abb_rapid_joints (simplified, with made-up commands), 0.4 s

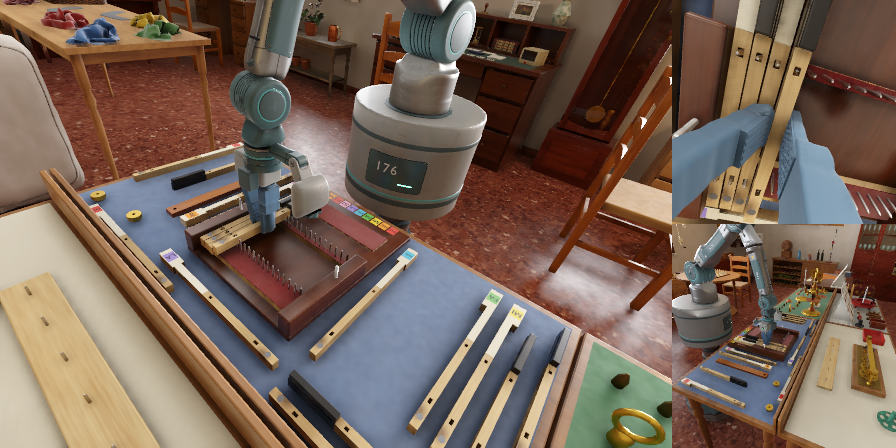R joints 24 45 118 5 17 -10, 459 -184 770, 1 2 -100, 32 95 2, 11. Torso joints 183. Base. Camera 920 119 1196, -76 -25 -60, -39 92 10
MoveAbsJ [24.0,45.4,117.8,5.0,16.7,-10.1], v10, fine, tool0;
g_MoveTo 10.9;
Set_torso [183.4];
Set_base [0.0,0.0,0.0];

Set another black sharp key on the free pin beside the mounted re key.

MoveAbsJ [24.2,45.4,117.8,6.7,16.5,-12.1], v20, fine, tool0;
g_MoveTo 26.1;
Set_base [0.1,0.0,0.0];
